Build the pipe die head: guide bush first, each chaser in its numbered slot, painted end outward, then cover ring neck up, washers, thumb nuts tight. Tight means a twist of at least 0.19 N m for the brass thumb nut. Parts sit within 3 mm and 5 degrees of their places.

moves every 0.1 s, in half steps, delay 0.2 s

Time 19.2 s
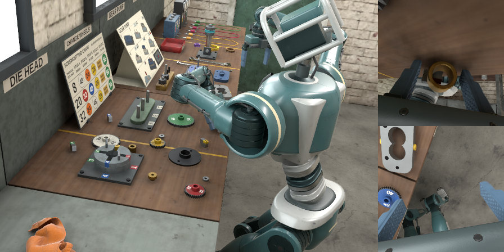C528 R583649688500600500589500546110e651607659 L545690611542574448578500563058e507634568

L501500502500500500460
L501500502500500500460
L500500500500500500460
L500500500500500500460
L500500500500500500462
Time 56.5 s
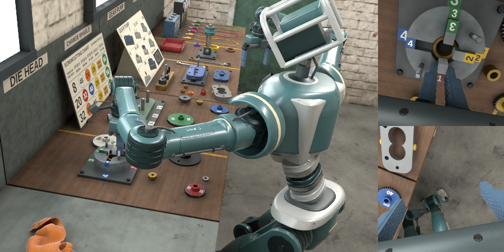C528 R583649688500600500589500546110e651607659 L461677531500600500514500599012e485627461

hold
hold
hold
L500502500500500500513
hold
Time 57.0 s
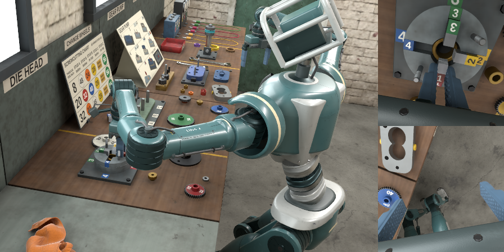C528 R583649688500600500589500546110e651607659 L461679531500600500514500599012e485627461

hold
hold
hold
hold
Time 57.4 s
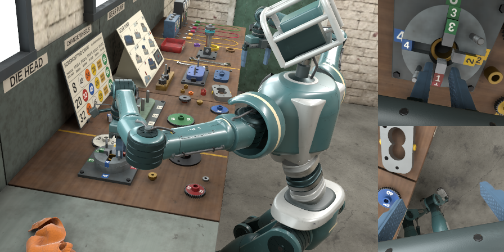C528 R583649688500600500589500546110e651607659 L461679532500600500514500599025e485627461

R480508504500514500460 L499484496
R459518509502528499460 L499464496
R433528514502544499460e438492517 L499438496
R416536520500558500460 L500424500
R407542523498564501460 L501424502498500501500
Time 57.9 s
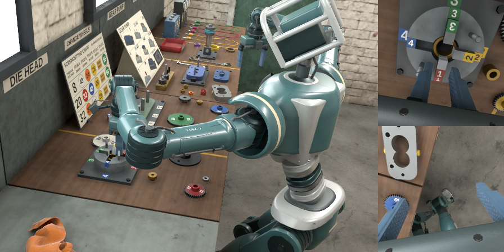C528 R576652690500600500596500529091e644605661 L461673531500600500514500599025e485626461

R404540521500564500460 L500436500e495478512
R412536519501560502460 L499452498e498480507
R422532518501554502464 L499468498
R442526514501540502500 L500484500
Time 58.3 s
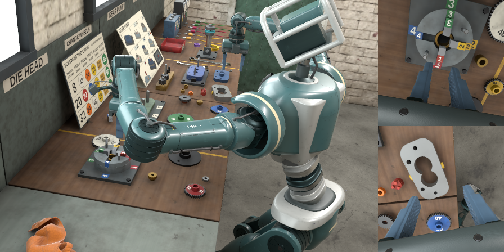C528 R559660694501600500599499490059e629604663 L461660531500600500514500599025e484623462

R459518509500526500500
R481506506502514499500
hold
R500500500501500502500
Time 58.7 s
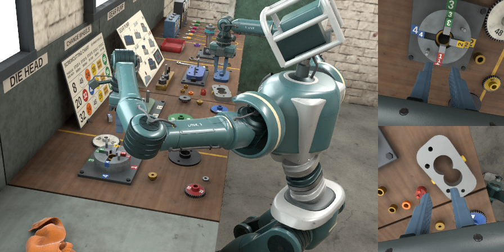C528 R548664697501600499593499464028e615605663 L461657531500600500514500599025e484621463

hold
hold
B500500506
B501500515
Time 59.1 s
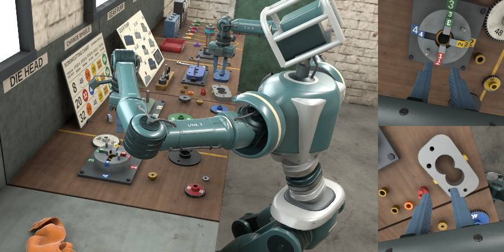C528 R547664697500600500593500464028e614605663 L461657531500600500514500599025e484621463

B501500527
B501500539
B502500550
B502500558
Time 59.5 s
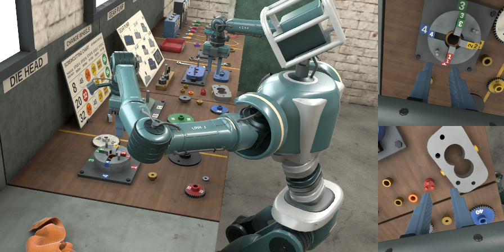C528 R536665693500600500595500470028e605605664 L461657522500600500507500600025e489621456

B502500565
B502500572
B503499578
B503499581
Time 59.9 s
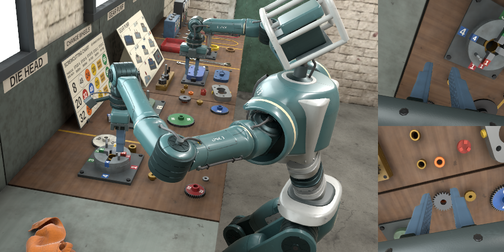C528 R508664680500600500599500488028e581605664 L466657498500600500489500599025e506621438

B503500582
B503500582
B503500580
B503500576
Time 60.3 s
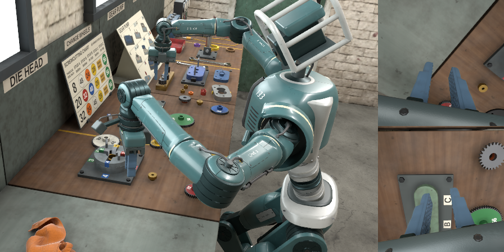C528 R476664656500600500599500512028e551605657 L479657469500600500465500594025e531621420

B503500571
B503500564
B502500556
B501500547
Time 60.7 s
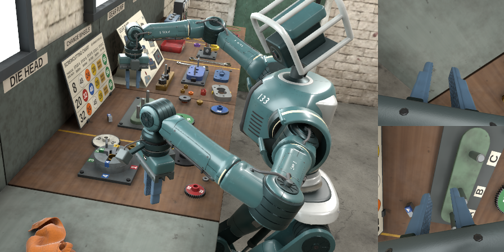C528 R453664629500600500594500533028e526605646 L495657446500600500447500585025e557621410

B501500537
B501500527
B501500515
hold
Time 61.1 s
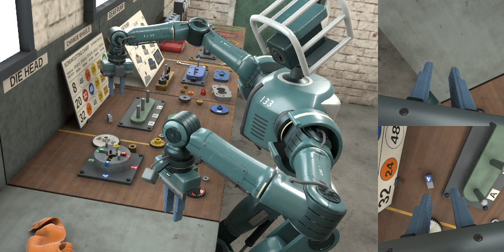C528 R444664612500600500590500543028e514605637 L506657436500600500437500578025e571621406

hold
hold
hold
hold
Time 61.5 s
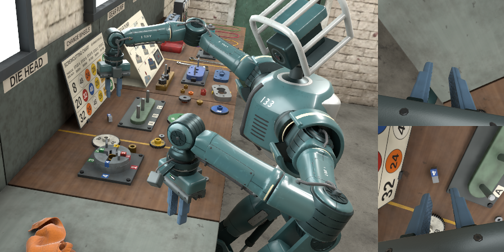C528 R443664611500600500590500544028e513605637 L506657435500600500437500577025e572621406

E494500
E474501
E442502
E407503
E378503
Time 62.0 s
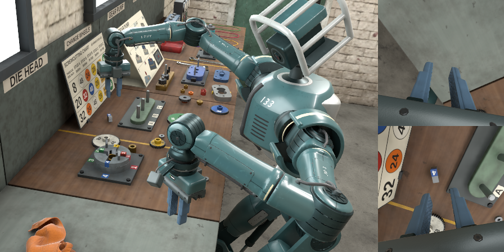C528 R443664611500600500590500544028e513605637 L506657435500600500437500577025e572621406

E360503
E358504
E370504
E395503
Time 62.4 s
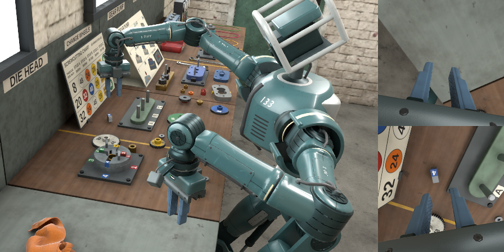C528 R443664611500600500590500544028e513605637 L506657435500600500437500577025e572621406

E430502
hold
hold
hold
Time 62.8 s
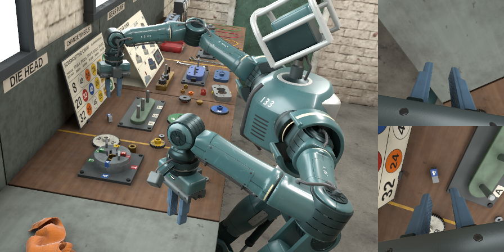C528 R443664611500600500590500544028e513605637 L506657435500600500437500577025e572621406

hold
hold
hold
R493518499500502500500
R487540500500504500500
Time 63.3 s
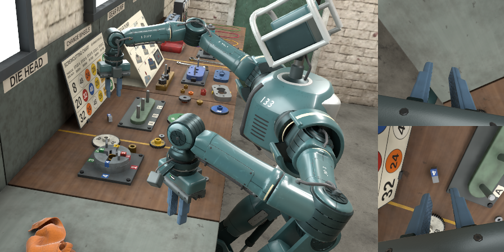C528 R443664611500600500590500544028e513605637 L506657435500600500437500577025e572621406

R485566501500506500500
R487578500500508500500
R491574500500506500500
R496560500500504500500
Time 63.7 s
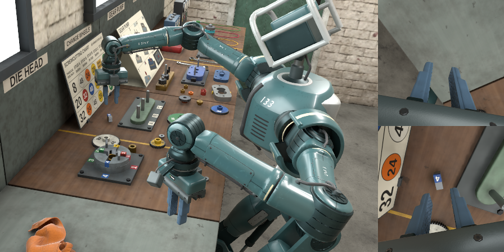C528 R440674611500600500591500541028e511609636 L506657435500600500437500577025e572621406

R498542501
R500528500500502500500
hold
R500504500
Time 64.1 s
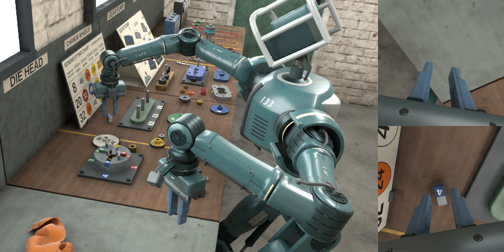C528 R439686611500600500592500538028e508615635 L506657435500600500437500577025e572621406

hold
hold
R500500500500500500472
hold
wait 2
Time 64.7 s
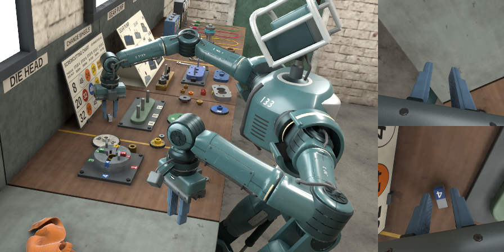C528 R439687611500600500592500538021e508616635 L506657435500600500437500577025e572621406

hold
hold
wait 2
R500478500500508500500
R499456498500518500500
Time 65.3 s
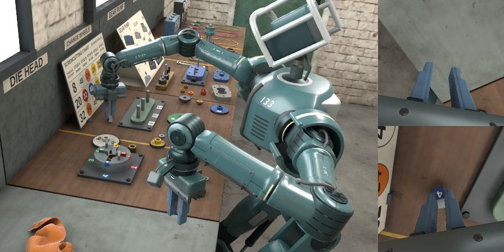C528 R439687611500600500592500538012e508616635 L506657435500600500437500577025e572621406

R500438496500538500500
R502436490500556500500
R504434482500568500500
R504438473500570500500
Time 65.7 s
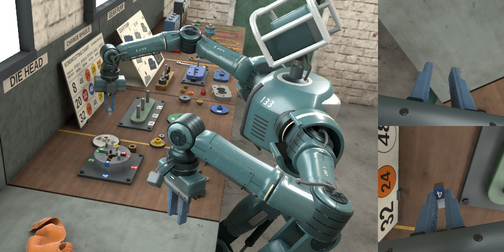C528 R439676610500600500599500514012e509611635 L506657435500600500437500577025e572621406

R506444463500570500500
R506450456502570499500
R509458448502570499500
R509466443500570500500
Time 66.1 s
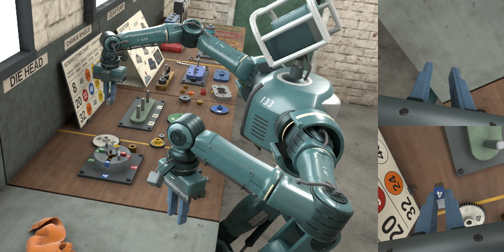C528 R441664603500600500593500464012e510604631 L506657435500600500437500577025e572621406

R511474440499570498500
R511480438499570498500
R511486435500570500500
R510490434500570500500
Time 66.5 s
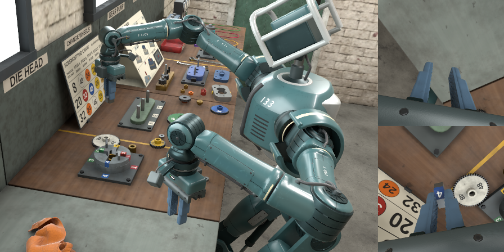C528 R443658590500600500564500424012e509600625 L506657435500600500437500577025e572621406

R510494434500570500500
R510496434500570500500e491494466
R512498433500570500500e490498467
R511500435500570500500e491494462
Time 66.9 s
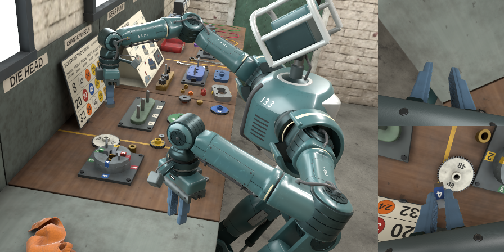C528 R444656578500600500526500403012e508597619 L506657435500600500437500577025e572621406

R511500435500570500500
R510500434500570500500
R510500434500568500500
R511500435500570500500
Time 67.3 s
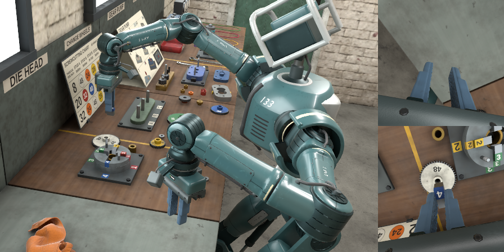C528 R447656562500600500470500405012e506595609 L506657435500600500437500577025e572621406

R512500433500570500500
R511502431500570500500e495504451
R510504434499570498500e493508452
R510506434499570498500e497506447
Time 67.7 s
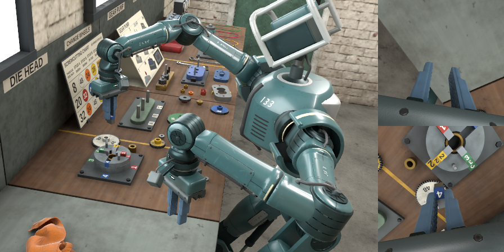C528 R449656548499600500428500431012e505594598 L506657435500600500437500577025e572621406

R510504434500570500500
R511508435500570500500
R511512435500570500500
R510522441500566500500
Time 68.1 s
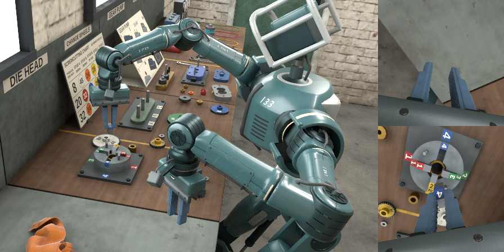C528 R451658534500600500403500475012e505595587 L506657435500600500437500577025e572621406

R507542458500550500500
R503556480500532500500
R502556495
R502542499500504500500
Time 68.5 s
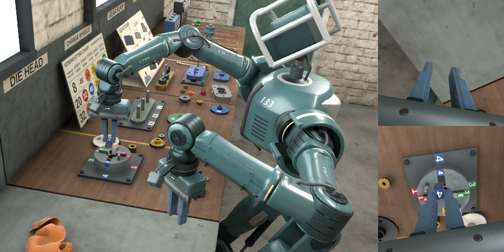C528 R453665525500600500401500511012e505599579 L506657435500600500437500577025e572621406

R500522500
hold
hold
hold
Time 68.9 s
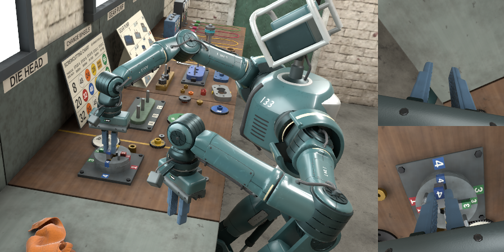C528 R453671525500600500401500513012e504601579 L506657435500600500437500577025e572621406

R500508509500504500500
R499516516500506500500
R498516513500506500500
R499508503
R502506499
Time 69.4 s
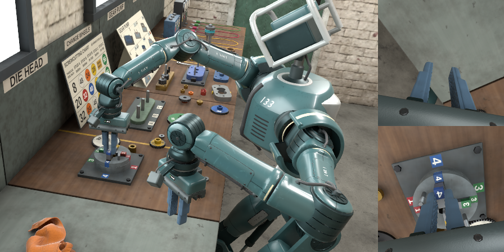C528 R453674527500600500401500516012e503602580 L506657435500600500437500577025e572621406

R502508499
R500512500
R500514500
R500514500
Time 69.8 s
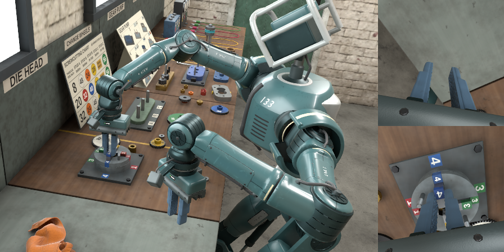C528 R453676527500600500401500517012e503602580 L506657435500600500437500577025e572621406

R500512500
R500508500
hold
hold
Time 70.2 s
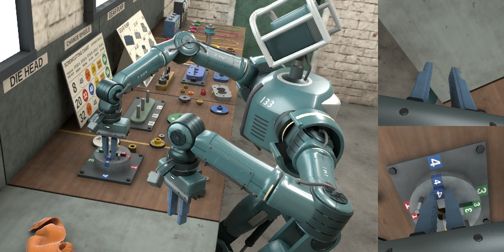C528 R453678527500600500401500517012e502603580 L506657435500600500437500577025e572621406

R500502500500500500513
hold
hold
hold
hold
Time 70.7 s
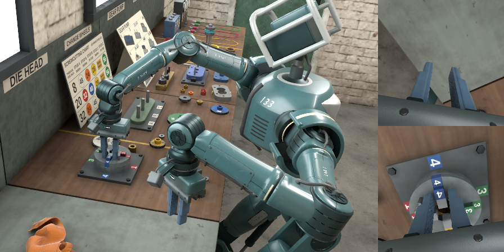C528 R452678527499600500401500517025e502604580 L506657435500600500437500577025e572621406

hold
R503480501
R503456501
R502430499500498500500
R505424502500494500500
R527436513500484500500
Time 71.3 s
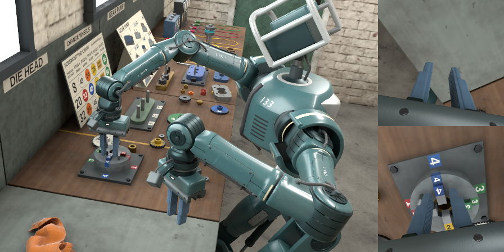C528 R453672527500600500401500516025e504600581 L506657435500600500437500577025e572621406

R555456528500472500500
R577474539500464500500
R589486546499458498500
R595492548499456498500
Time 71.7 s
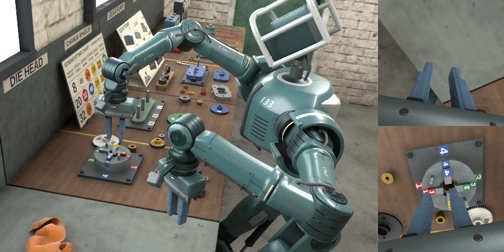C528 R458661530500600500400500506025e506593586 L506657435500600500437500577025e572621406

R595496548502456499500e533462571
R595498548502456499500e534466566
R595502548499456498500
R595508548499458498500
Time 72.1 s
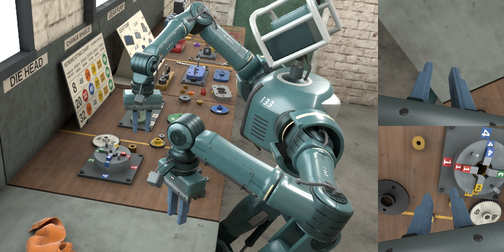C528 R480659541499600500404499471025e514581606 L506657435500600500437500577025e572621406

R595518548502456499500
R588530544502456499500
R583544542499456498500
R564556532499462498500
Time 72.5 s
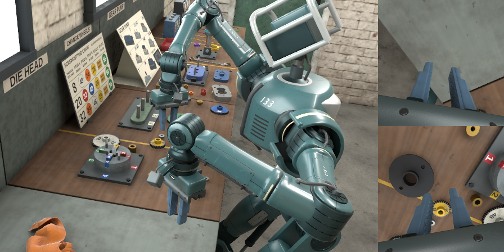C528 R499662550499600500418499443025e520580618 L506657435500600500437500577025e572621406

R545564522502466499500
R523554510502474499500
R509540504499482498500
R504520503
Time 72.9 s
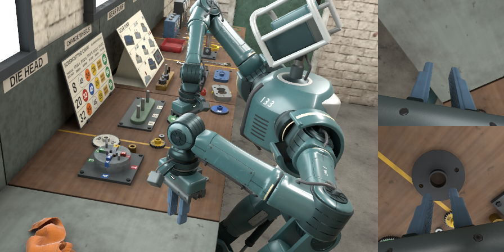C528 R512673556500600500436500423025e518583621 L506657435500600500437500577025e572621406

R501508502500498500500
R500500500
hold
R497500499500500500530
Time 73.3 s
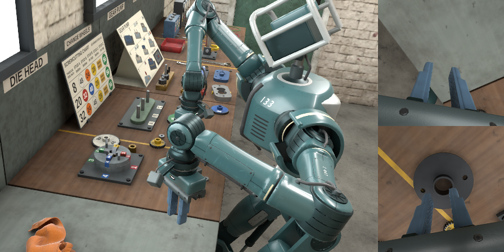C528 R512677557500600500441500419025e517584621 L506657435500600500437500577025e572621406

R496512497
R496524497
R496530497
R496528497
